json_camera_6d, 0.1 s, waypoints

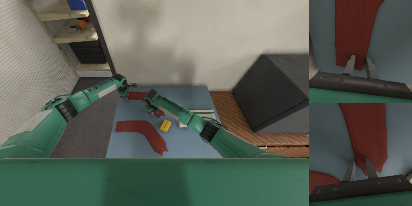R 3 74 851, 9 53 84, 88 -44 19, 28. L -228 -49 939, 1 50 87, -9 86 -50, 28. Base. Head 0 54. Camera 1570, 0 -58 -81
{"right": {"position": [0.003, 0.074, 0.851], "rotation": [-0.470, -0.723, 0.506, 0.879, -0.438, 0.189], "gripper": 0.028}, "left": {"position": [-0.228, -0.049, 0.939], "rotation": [0.996, 0.073, -0.053, -0.090, 0.863, -0.497], "gripper": 0.028}, "base": [0.000, 0.000, 0.000], "head": [0.000, 0.948]}

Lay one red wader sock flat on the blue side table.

{"right": {"position": [0.003, 0.075, 0.853], "rotation": [-0.476, -0.719, 0.507, 0.875, -0.444, 0.192], "gripper": 0.020}, "left": {"position": [-0.228, -0.048, 0.941], "rotation": [0.997, 0.061, -0.054, -0.081, 0.859, -0.505], "gripper": 0.019}, "base": [0.000, 0.000, 0.000], "head": [0.000, 0.947]}
